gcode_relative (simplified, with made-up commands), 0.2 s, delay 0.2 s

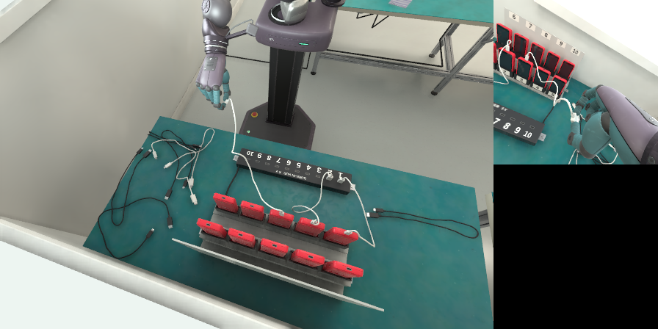R 528 -85 245, 18 18 -97, 98 -6 17, 4, tips 16 33 107, 20 59 109, 7 45 62, -10 43 55, -22 42 50. Base. Camera 937 137 754, -42 -18 -89, -29 96 -6

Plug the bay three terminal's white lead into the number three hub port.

G91 G1 X2.0 Y10.7 Z-1.2 A0.7 B0.2 C0.0 S0.0
